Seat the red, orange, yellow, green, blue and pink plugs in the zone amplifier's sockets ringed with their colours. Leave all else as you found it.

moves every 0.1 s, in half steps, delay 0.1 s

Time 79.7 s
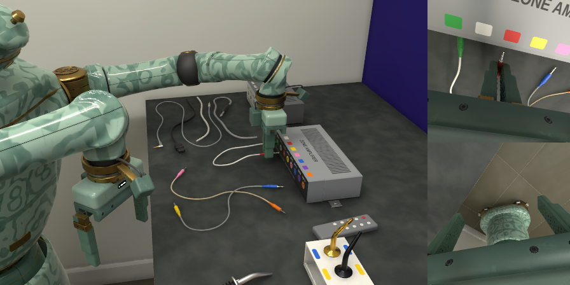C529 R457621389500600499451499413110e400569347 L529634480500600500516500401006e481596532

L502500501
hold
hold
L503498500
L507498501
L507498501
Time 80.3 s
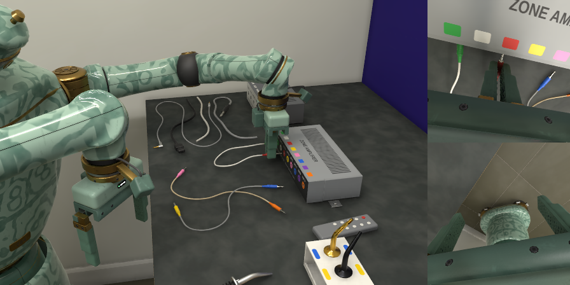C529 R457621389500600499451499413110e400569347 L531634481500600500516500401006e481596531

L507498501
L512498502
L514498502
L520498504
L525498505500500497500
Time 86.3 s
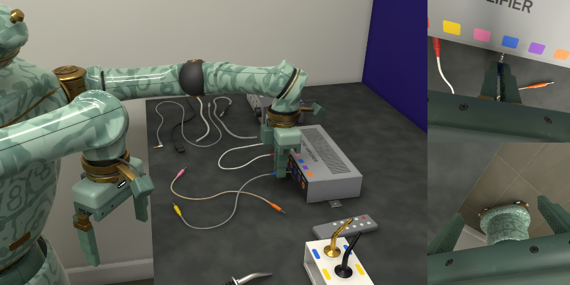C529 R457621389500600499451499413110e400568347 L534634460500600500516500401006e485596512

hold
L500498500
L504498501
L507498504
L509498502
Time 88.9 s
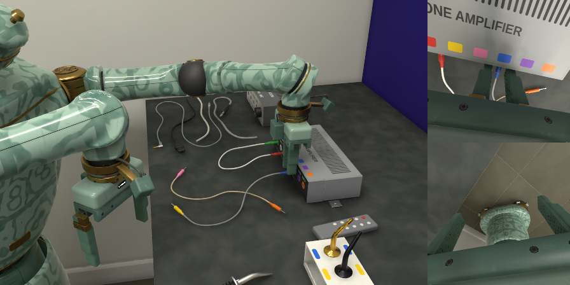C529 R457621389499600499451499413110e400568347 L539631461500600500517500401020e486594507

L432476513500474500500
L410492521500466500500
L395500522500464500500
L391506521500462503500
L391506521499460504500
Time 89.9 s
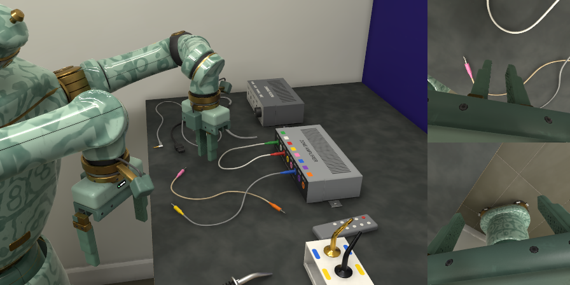C529 R457621389499600499451499413110e400568347 L491628470502600500570499429022e476585540

L439502511500478503500e466426519
L450502510500482503500e466428513
L465500507500488500500e473446504
L478500505500492500500e482468503
Le490484502
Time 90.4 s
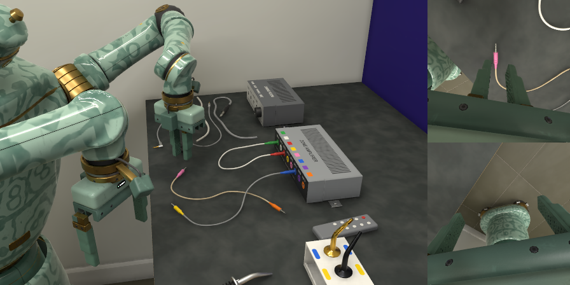C529 R457621389499600499451499413110e400568347 L477629473501600500581499442022e468569544

L496498502
hold
hold
L498522499
L497544497
L498550496
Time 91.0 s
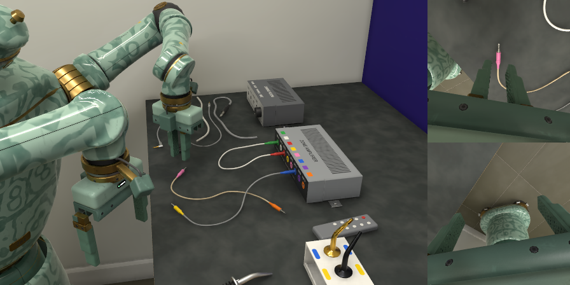C529 R457621389500600499451499413110e400569347 L477631473501600500582499443022e467568544

L497544497
L496530499
L499518502
L500508500
hold
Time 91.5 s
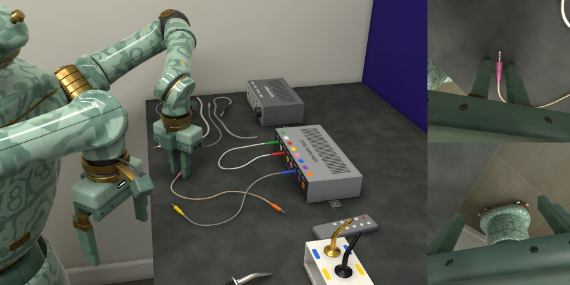C529 R457621389500600499451499413110e400569347 L476642472501600500582500443022e470572543

hold
L500500500
L500500500500500500478
hold
hold
hold
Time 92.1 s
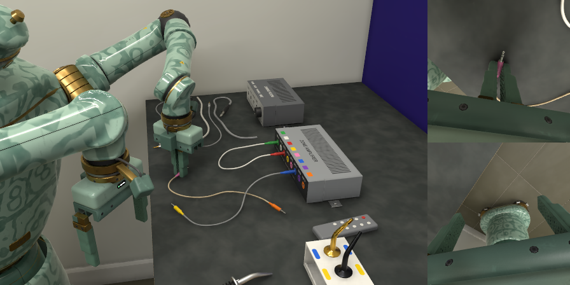C529 R457621389500600499451499413110e400569347 L476642472501600500582499443006e470572543

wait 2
L499496502
L499476502500504500500
L501452498500506500500e495492503
L510438498500510500500e496496505
L525438498500518500500e500496497
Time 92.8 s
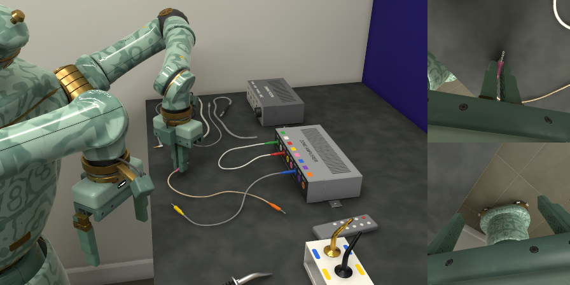C529 R457621389500600499451499413110e400568347 L476636472501600500580499441006e469571544

L560460493502530501500
L590484489502540501500
L605498486500544500500
L608500486498544499500
L607500488500546497500
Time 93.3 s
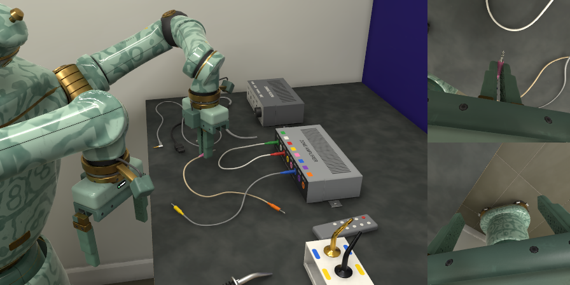C529 R457621389499600499451499413110e400568347 L495627470499600500559501419006e472572539

L605500486500546497500
L602502487500542497500
L593508489500538497500
L572522495498526496500
L552536500498514496500
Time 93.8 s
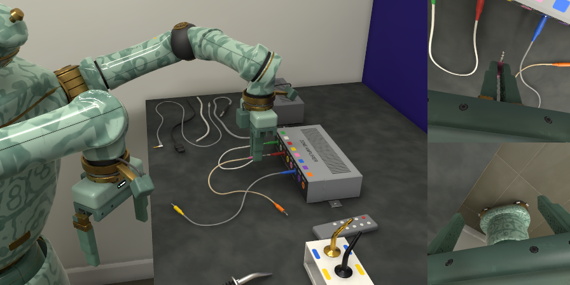C529 R457621389500600499451499413110e399568347 L523628466499600500523500403006e480577524

L537530502500506497500
L527516505
L513506503
hold
hold
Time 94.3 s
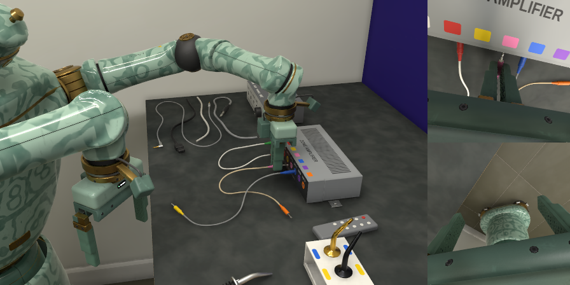C529 R457621389500600499451499413110e399568347 L532634467500600500516500401006e482582519

hold
hold
hold
hold
hold
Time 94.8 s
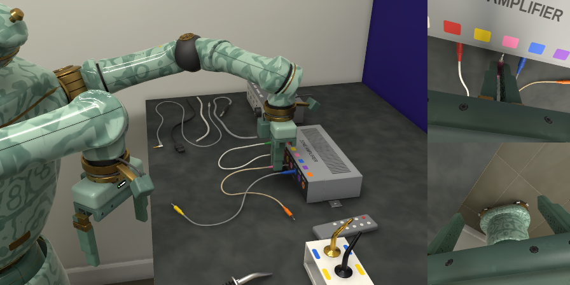C529 R457621389500600499451499413110e399568347 L532634467500600500516500401006e482582519

hold
hold
L504500501
L509500502
L509500502
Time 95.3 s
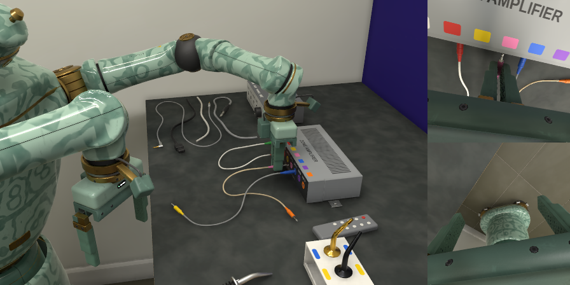C529 R457621389500600499451499413110e399568347 L533634467500600500516500401006e482582519

L509500502
L510498503
L513498503
L520500504
L525500505501500496500
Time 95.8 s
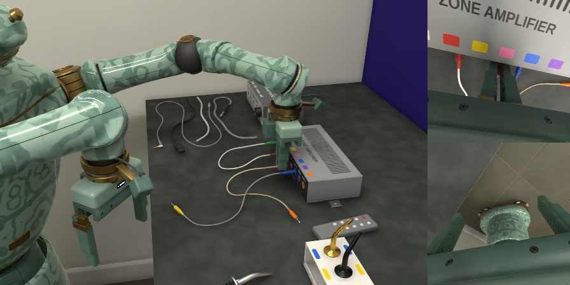C529 R457621389500600499451499413110e399568347 L536634467500600500516500401006e483582517

L520500504
hold
L506500502500500497500
L499500502
hold
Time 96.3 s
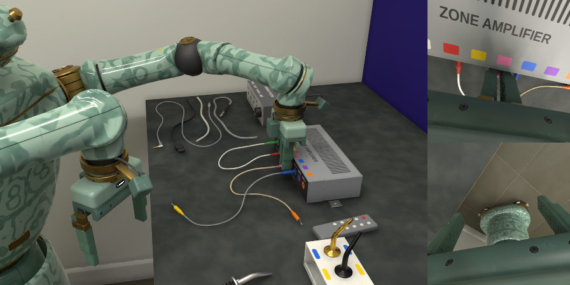C529 R457621389500600499451499413110e399568347 L537634467500600500516500401006e483583515

L499498502500500500500
hold
hold
hold
hold
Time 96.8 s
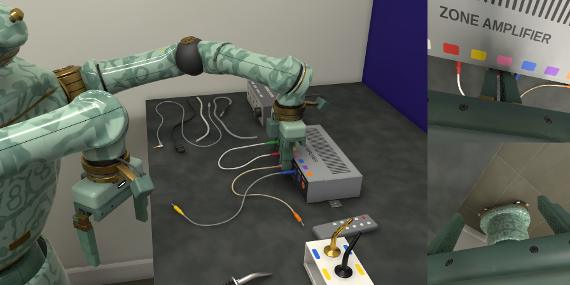C529 R457621389500600499451499413110e400568347 L537634467500600500516500401006e483583516

hold
hold
hold
hold
hold
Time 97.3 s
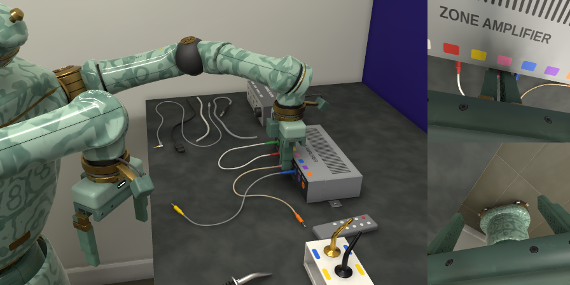C529 R457621389500600499451499413110e399568347 L537634467500600500516500401006e483583516

hold
hold
hold
hold
hold
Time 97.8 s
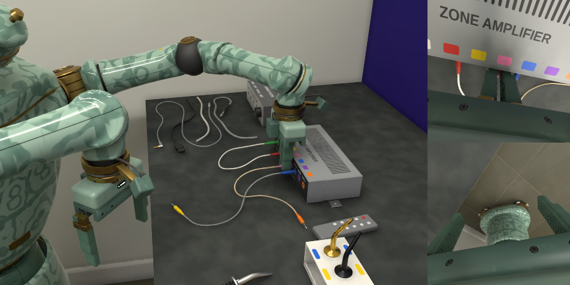C529 R457621389500600499451499413110e399568347 L537634467500600500516500401006e483583516

hold
hold
hold
hold
hold
